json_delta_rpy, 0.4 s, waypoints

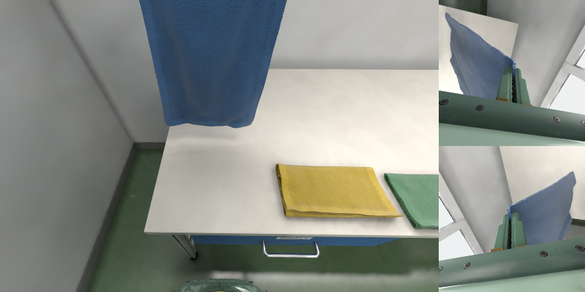R 597 -120 1343, 63 0 -78, -78 0 -63, 3. L 600 138 1343, 63 -1 -78, 78 -1 63, 3. Base. Head 0 52. Camera 159 0 1320, 62 0 -79, 0 -100 0

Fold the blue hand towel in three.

{"right": {"position": {"x": 40.9, "y": -8.1, "z": -8.7}, "rotation": {"roll": 0.0, "pitch": -2.8, "yaw": -0.4}, "grip": 0.00}, "left": {"position": {"x": 40.8, "y": -6.6, "z": -9.1}, "rotation": {"roll": 0.0, "pitch": -2.8, "yaw": -0.2}, "grip": 0.04}, "base": {"forward": -0.1, "left": -0.1, "turn_left": 0.0}, "head": {"pan": -0.1, "tilt": 0.0}}
